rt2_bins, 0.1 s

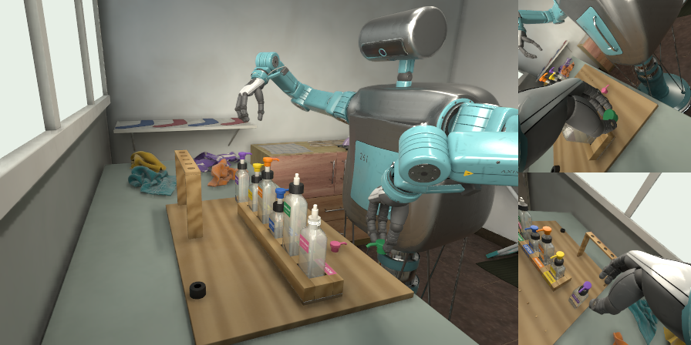R 391 -342 312, -6 19 -98, 95 32 0, 44, tips 15 17 124, 24 77 125, 6 76 126. L 330 286 146, 0 0 -100, 23 97 0, 18, tips 15 -31 124, 24 -64 125, 6 -63 125. Base. Camera 749 745 447, -32 -90 -28, -94 33 2

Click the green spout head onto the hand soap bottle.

0 128 128 128 128 128 128 138 128 128 128 128 128 128 128 128 128 131 129 132 128 129 143 246 128 128 128 128 128 128 128 128 128 128 128 128
